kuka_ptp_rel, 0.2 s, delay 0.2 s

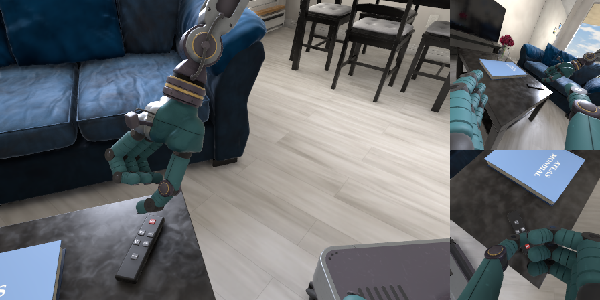R joints 47 85 29 79 121 -10 -132, 770 -219 553, 38 42 -82, 75 -66 1, 0, tips 0 0 232, 37 18 173, 0 18 173, -37 18 173. L joints 83 94 20 100 69 51 -89, 536 205 667, 83 -56 -7, -49 -78 39, 202, tips 0 120 232, 37 -117 234, 0 -117 234, -37 -117 234. Torso joints 142. Camera 643 246 1039, -8 -80 -60, -100 9 2

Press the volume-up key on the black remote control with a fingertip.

R: PTP_REL {A1 1.30, A2 -2.95, A3 0.21, A4 3.38, A5 -0.45, A6 0.11, A7 0.85}
